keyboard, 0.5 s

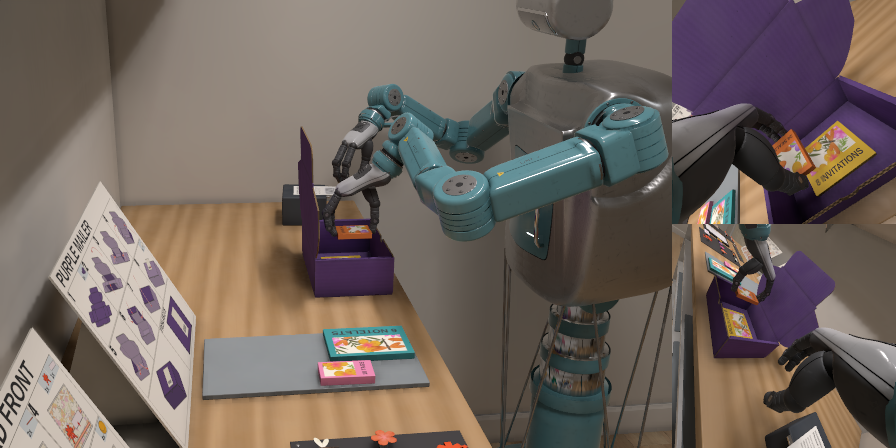R 47 484 1764, -13 98 -16, -62 -21 -75, 46, tips 15 16 124, 21 77 126, 4 77 125. L 44 514 1489, -1 100 -1, 99 1 16, 64, tips 15 -7 124, 21 -86 126, 4 -86 126. Base. Camera 627, 1 32 95, 100 -2 0

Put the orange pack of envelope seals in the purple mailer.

L> a12 f3 w69 x15
